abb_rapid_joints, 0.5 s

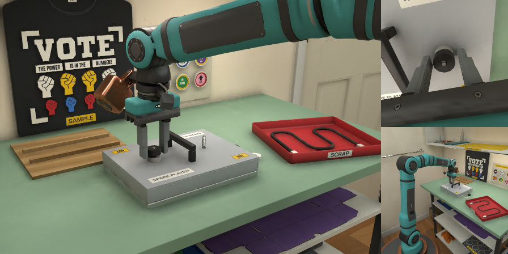R joints -16 5 101 0 74 13, 678 178 73, 0 0 -100, -6 100 0, 41. Camera -69 590 432, 78 -53 -34, -56 -83 2
MoveAbsJ [-16.2,5.3,100.7,-0.2,73.8,13.0], vmax, fine, tool0;
g_MoveTo 40.6;

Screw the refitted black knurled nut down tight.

MoveAbsJ [-16.0,5.3,100.8,0.1,73.5,-58.4], vmax, fine, tool0;
